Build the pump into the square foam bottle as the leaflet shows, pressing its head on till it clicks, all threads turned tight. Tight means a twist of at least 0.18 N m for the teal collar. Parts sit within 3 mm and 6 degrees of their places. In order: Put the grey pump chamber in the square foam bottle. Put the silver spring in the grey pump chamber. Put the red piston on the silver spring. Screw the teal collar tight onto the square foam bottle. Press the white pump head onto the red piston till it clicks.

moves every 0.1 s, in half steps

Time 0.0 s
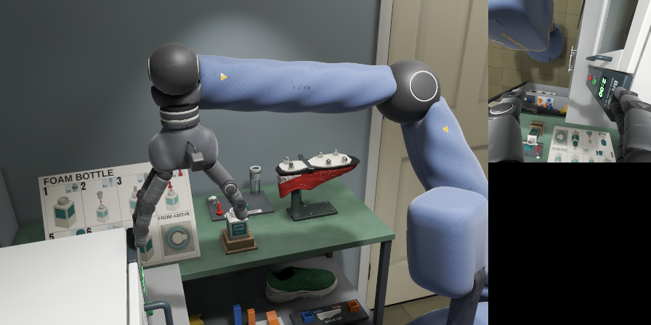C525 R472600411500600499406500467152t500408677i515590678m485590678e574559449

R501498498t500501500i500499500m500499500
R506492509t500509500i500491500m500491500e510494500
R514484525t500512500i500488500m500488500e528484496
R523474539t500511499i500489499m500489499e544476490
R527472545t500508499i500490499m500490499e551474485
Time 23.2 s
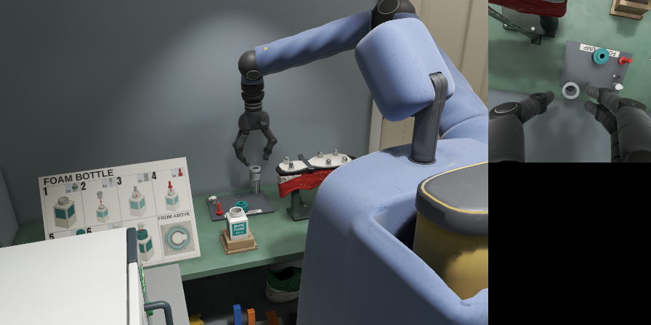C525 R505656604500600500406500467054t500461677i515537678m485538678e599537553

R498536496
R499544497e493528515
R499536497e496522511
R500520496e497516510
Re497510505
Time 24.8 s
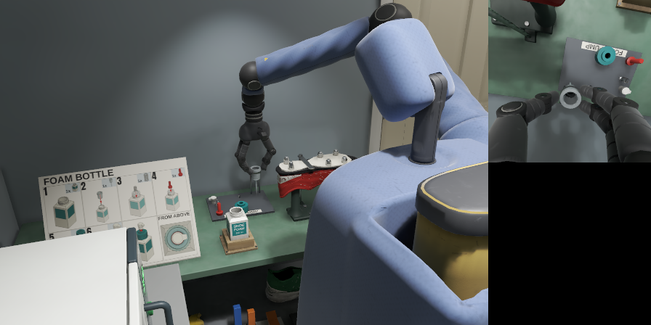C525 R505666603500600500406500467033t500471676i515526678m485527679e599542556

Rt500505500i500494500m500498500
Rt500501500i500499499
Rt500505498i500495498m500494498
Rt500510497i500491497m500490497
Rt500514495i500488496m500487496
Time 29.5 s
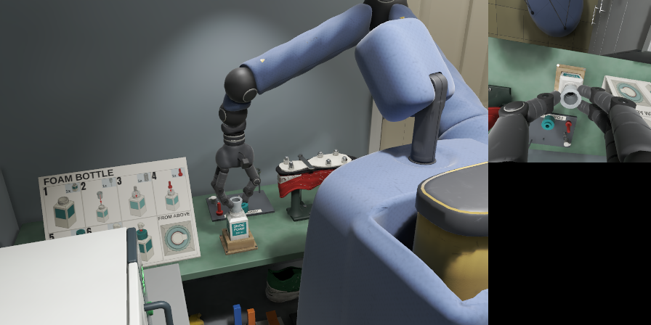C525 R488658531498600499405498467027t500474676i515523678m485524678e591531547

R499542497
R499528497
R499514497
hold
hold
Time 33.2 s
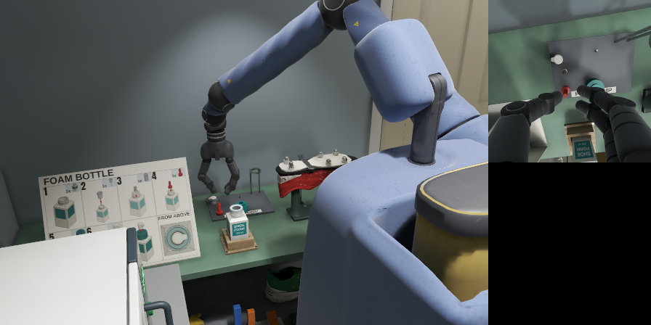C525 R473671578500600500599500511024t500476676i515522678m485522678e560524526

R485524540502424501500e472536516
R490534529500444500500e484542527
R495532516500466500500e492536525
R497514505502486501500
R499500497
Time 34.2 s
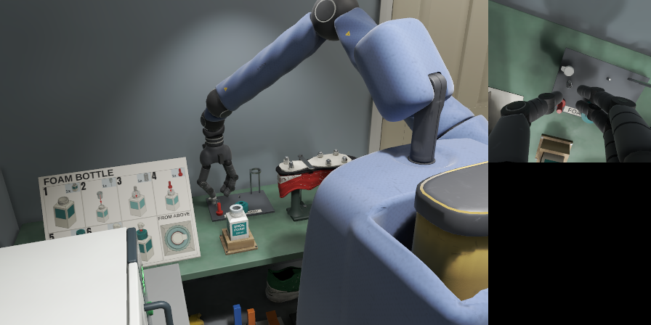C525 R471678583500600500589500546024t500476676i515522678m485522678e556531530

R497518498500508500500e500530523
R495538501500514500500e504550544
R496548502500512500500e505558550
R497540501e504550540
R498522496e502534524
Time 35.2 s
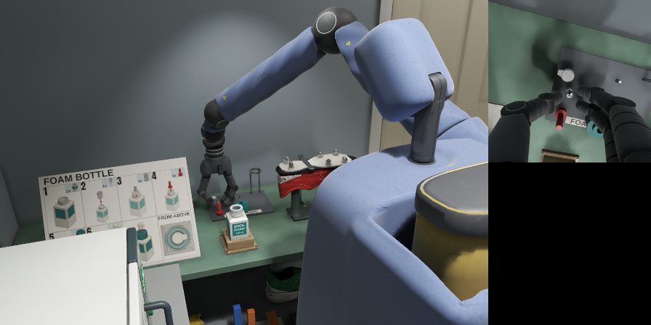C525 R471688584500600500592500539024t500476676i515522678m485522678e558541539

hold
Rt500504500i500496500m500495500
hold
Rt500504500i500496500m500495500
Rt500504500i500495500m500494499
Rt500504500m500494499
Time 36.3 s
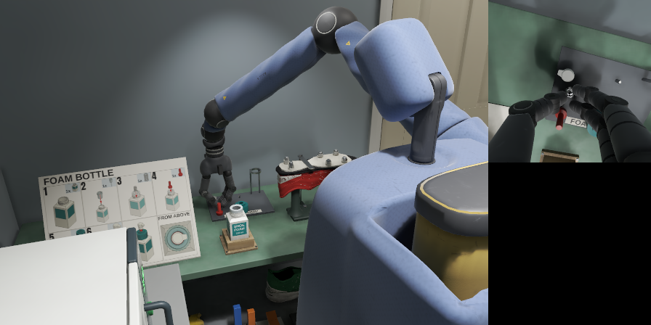C525 R471688584500600500592500539005t500485677i515514679m485509678e558541539

Rt500503498i500496498m500500499
Rt500505498m500500499
hold
Rt500503499i500495499
hold
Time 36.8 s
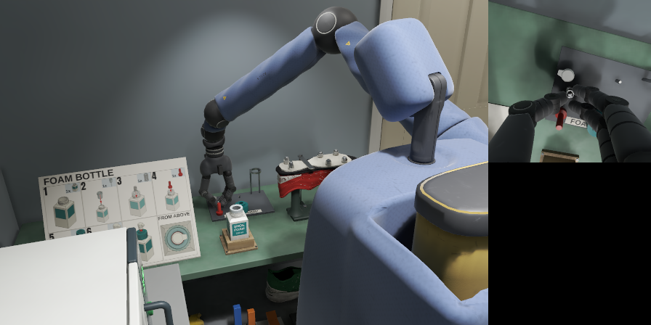C525 R471688584500600500592500539003t500486676i515514678m485509677e558541539

hold
R499470497e513502510
R501440491e529498517
R509422473e548492522
R516424449e549484515
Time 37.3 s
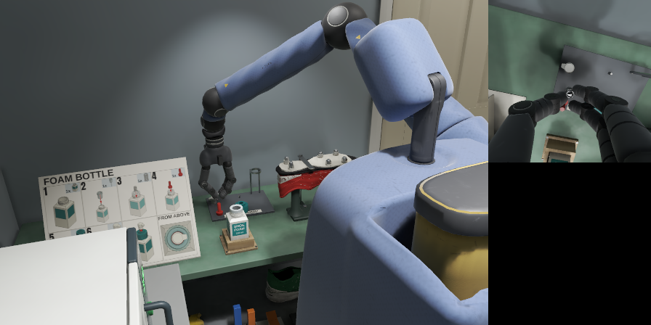C525 R472676580499600500592500539003t500486676i515514679m485509677e565539542

R523436430501500498500e542468500
R525448415
R527456409
R528458410499500497500
R528458410500500496500
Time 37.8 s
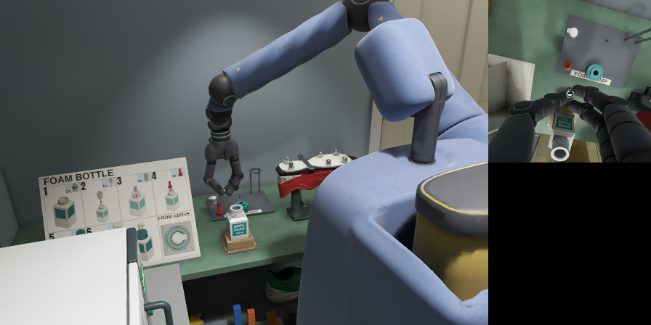C525 R479663559500600502592499539003t500486676i515514679m485509677e577527539

R528458410
R529458408501500498500
R529458408e526462476
R528460410499500497500
R525466415
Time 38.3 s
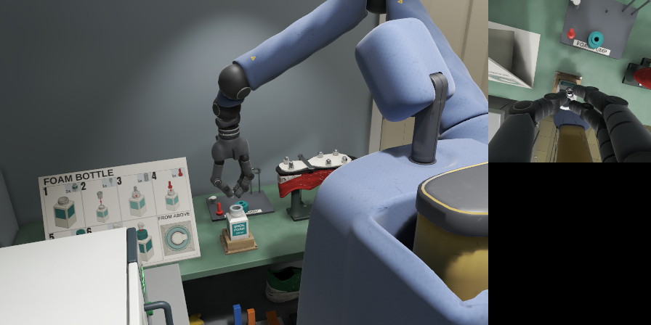C525 R486653538501600503592498539003t500486676i515514679m485509677e584516532

R516496438
R509524466
R503528488
hold
hold
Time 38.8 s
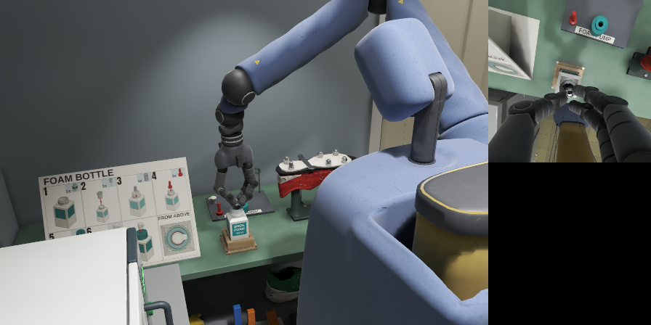C525 R489656529502600503592497539003t500486676i515514679m485509677e585517533

hold
hold
hold
hold
hold
R496504495
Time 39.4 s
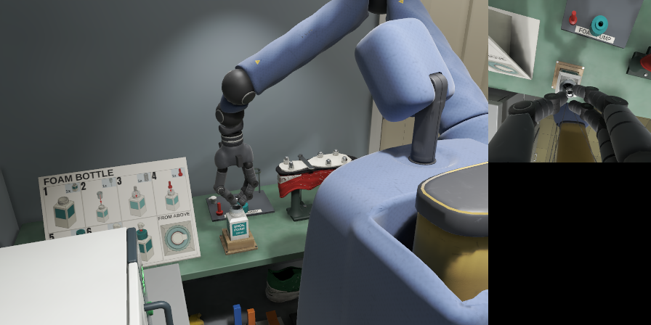C525 R489655529502600502592497539003t500486676i515514679m485509677e585516533

R494510494
R496514495
R498514496
R499510497
Rt500502500i500494498
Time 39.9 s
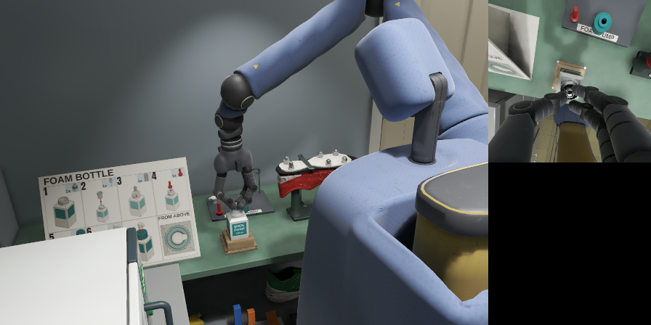C525 R488659529502600502592497539003t500486676i515514679m485509677e583518534

hold
hold
Ri500496498
Rt500501500i500499500
Rt500499500i500501500m500501500
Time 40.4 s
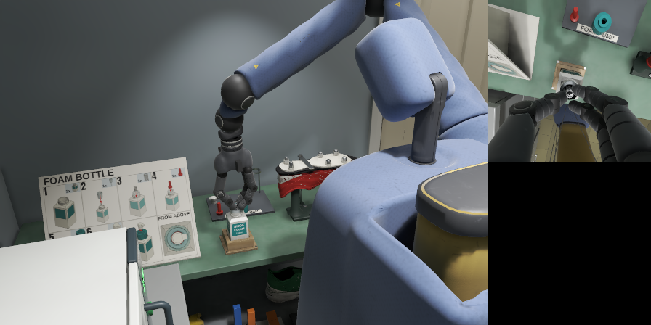C525 R488659529502600502592497539004t500485677i515514679m485509677e583518534

Rt500498500i500502500m500503500
Rt500496500i500503500m500504500
Rt500495500i500504500m500505500
Rt500490500i500508500m500510501
Ri500506499m500509501
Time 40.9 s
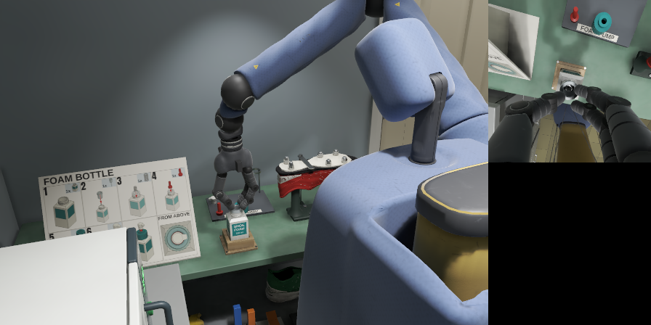C525 R488659529502600502592497539015t500479677i515519679m485515677e583518534

Rt500496500m500507501
Rt500501500
Rt500501500m500502500
hold
hold
R498466499499500502500
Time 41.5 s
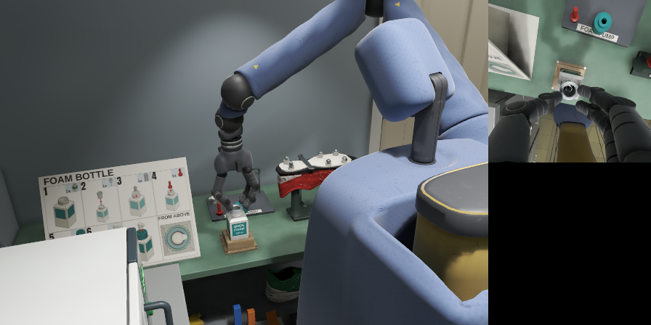C525 R488659529502600502592497539024t500476677i515523678m485522678e583518534

R497438505e525474485
R487448534496502502500e516486493
R472486562496504502500e494512510
R465526582497504501500
R465548586500504500500
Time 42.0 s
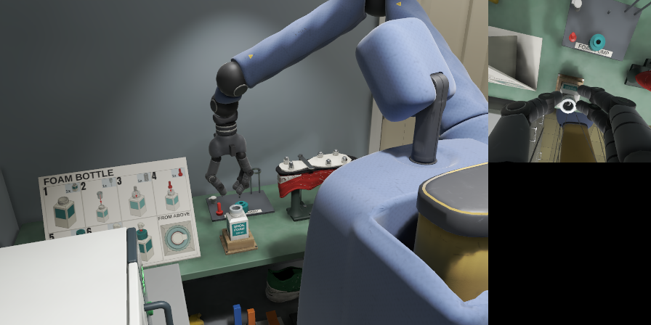C525 R484653540500600500593500538024t500476677i515523678m485522678e584518534

R466558584500504500500
R467558583502504501500
R467556583502504501500
R466554580503504502500
R472548570504504500500
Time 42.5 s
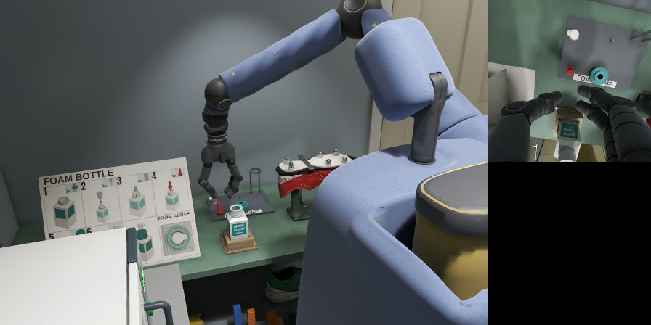C525 R474669565500600499594500534024t500476677i515523678m485522678e574532542

R479536550e464536509
R486518527502502501500e479522504
hold
hold
hold
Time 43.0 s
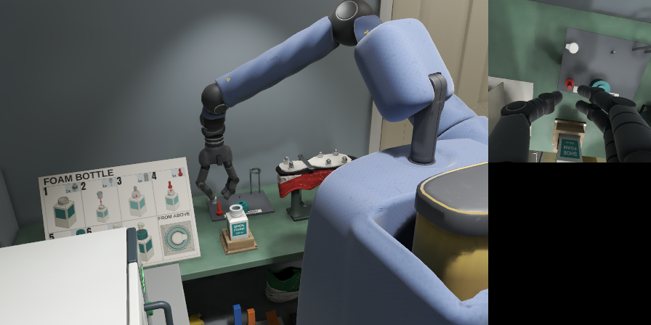C525 R472673570500600500595500533024t500476677i515523678m485522678e569537542

hold
hold
R499520497
R500542496
R499552497
R498544499
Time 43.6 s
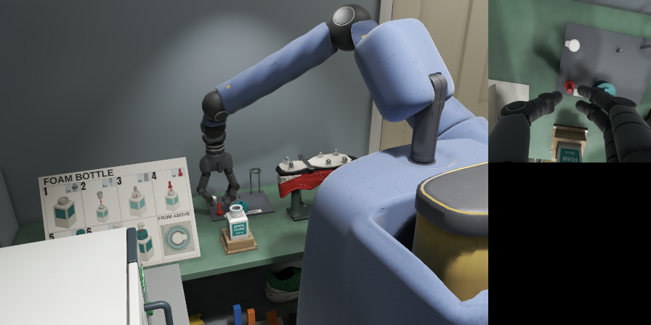C525 R472680570500600500595500533024t500476677i515523678m485522678e568541545

R499524497
hold
hold
hold
hold
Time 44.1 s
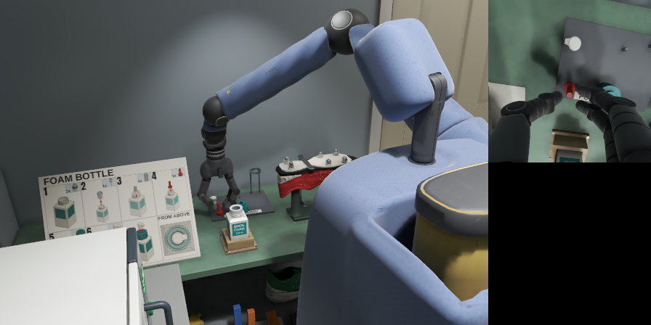C525 R472684570500600500595500533024t500476677i515523678m485522678e567543546

Rt500504500i500496500m500496500
Rt500505500i500495500m500495500
Rt500505500i500495500m500495500
Rt500505500i500495500m500495500
Rt500505500i500495500m500495500
Rt500505500i500495500m500495500
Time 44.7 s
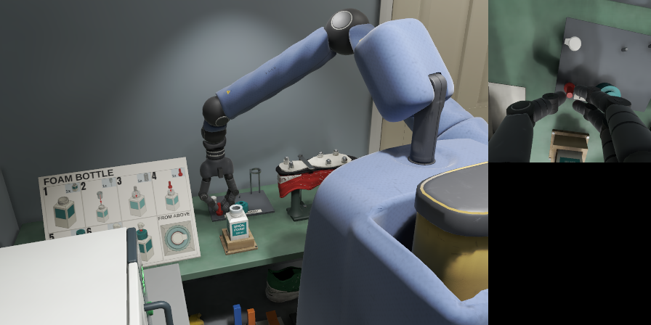C525 R472684570500600500595500533010t500483677i515516678m485515678e567543546

Rt500505500i500495500m500495500
Rt500505500i500495500m500495500
Rt500499500i500500499m500495500
Rt500502499i500497499m500499500
Rt500506497i500494497m500498498
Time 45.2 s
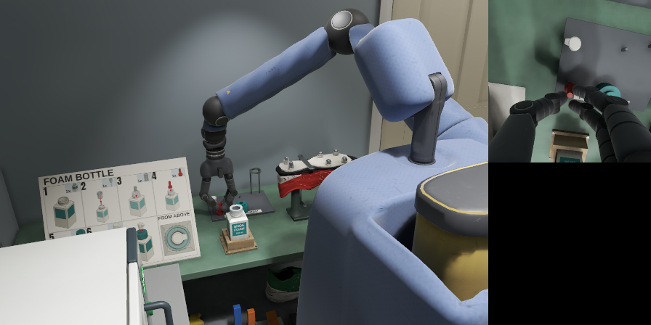C525 R472684570500600500595500533004t500486677i515514679m485509678e567543546

Rt500510496i500492497m500496497
Rt500510496i500491497m500495498
hold
Ri500490496
Rt500507497i500489496
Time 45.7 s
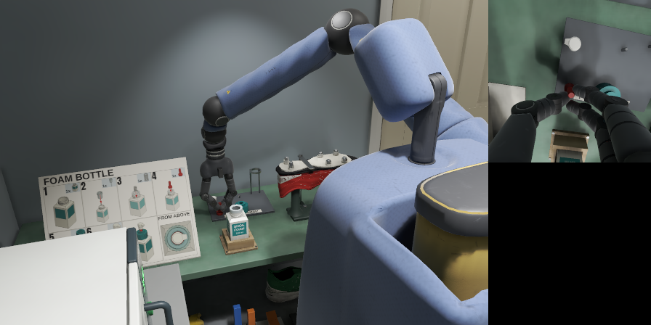C525 R472684570500600500595500533000t500489676i515514679m485505676e567543546

hold
R499494497
R498470496
R500444493
R508424475
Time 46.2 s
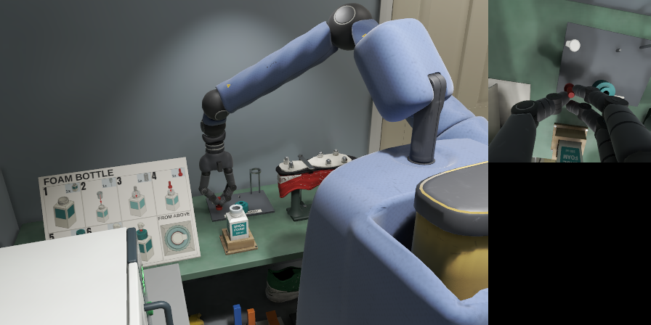C525 R472676569500600500595500533000t500489676i515514679m485504676e569540544

R515420455501500498500
R522428436504500498500
R526440425505500496500e521448468
R530448418e521450468
R530450415500500496500
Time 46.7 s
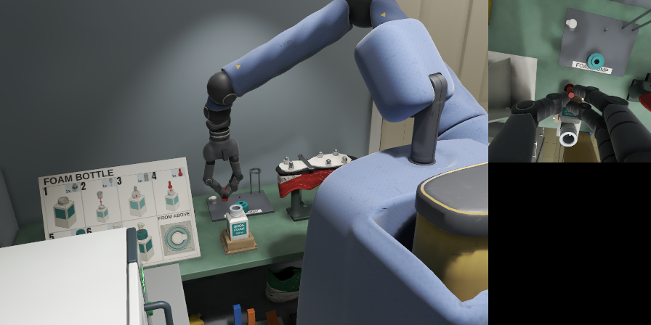C525 R479660552501600503594498533000t500489676i515514679m485504676e577525537

R530448415502500497500
R529448417502500497500
R529450417502500497500
R527460420500500496500
R519490441500500496500
